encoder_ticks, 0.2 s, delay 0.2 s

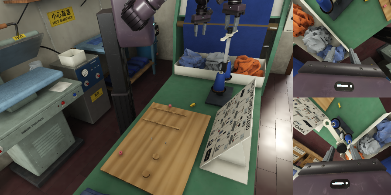R joints 126 -1 -124 70 -71 45 132, 552 -4 447, 0 0 -100, -43 90 0, 50. L joints 130 43 -127 119 -70 21 -90, 427 197 367, 0 0 -100, -94 -34 0, 46. Torso joints 910. Base. Camera 199 -1074 756, -11 82 -57, 99 7 -9
3487,2038,641,2845,1239,2560,3553,50,3532,2541,605,3400,1249,2289,1018,46,910,0,0,2048

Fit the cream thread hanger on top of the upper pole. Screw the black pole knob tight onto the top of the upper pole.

3558,2009,530,2898,1409,2642,3073,50,3531,2541,605,3400,1250,2288,1019,46,911,0,0,2048
